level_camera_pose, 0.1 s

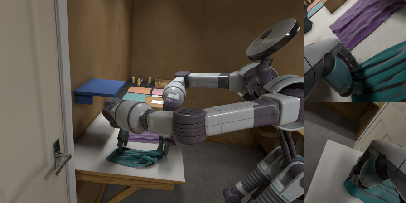R 113 611 1004, 1 100 0, -36 0 -93, 0, tips 20 50 153, 30 60 154, 5 61 154. L -126 633 1078, -2 99 -12, -22 -12 -97, 43, tips 21 -27 153, 30 -89 155, 5 -90 155. Base. Camera 1509, 2 32 95, 100 -7 0
R528653501501600500464500407000t500500500i500500500m500500500 L469658519498599488478488403043t500500500i500500500m500500500 B500500500

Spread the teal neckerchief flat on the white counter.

R528653501501600500464500407001t505531486i499482491m501490495 L469659520497599484479484404042
